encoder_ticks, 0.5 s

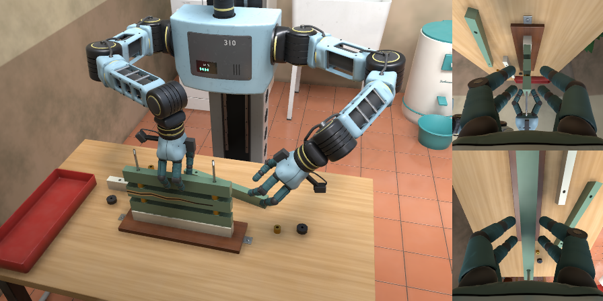R joints 98 8 -92 67 -83 92 60, 524 5 185, 0 0 -100, -100 0 0, 35, tips 19 -26 131, 19 26 131, -19 26 131, -19 -26 131. L joints 97 60 -100 85 -46 70 16, 524 211 189, 0 -67 -74, 100 1 0, 37, tips 19 27 131, 19 -26 131, -19 -26 131, -19 26 131. Torso joints 630. Base. Camera 1229 345 839, -77 -23 -60, -26 96 -4
3158,2134,1000,2811,1109,3092,2725,35,19,-26,131,19,26,131,-19,26,131,-19,-26,131,3152,2728,906,3012,1528,2849,2233,37,19,27,131,19,-26,131,-19,-26,131,-19,26,131,630,0,0,2048

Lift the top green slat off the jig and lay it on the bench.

3158,2129,997,2809,1107,3094,2727,3,19,-7,126,19,0,123,-19,0,123,-19,0,123,3151,2728,906,3011,1528,2848,2232,37,19,27,131,19,-26,131,-19,-26,131,-19,25,131,630,0,0,2048
